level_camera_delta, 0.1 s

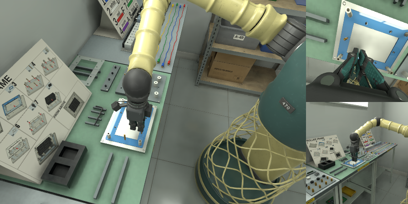R -18 644 403, 0 100 0, 22 0 98, 5. Base. Camera 1568, 5 77 63, 100 -6 0

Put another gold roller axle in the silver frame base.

R500504500500500500495 B500500500
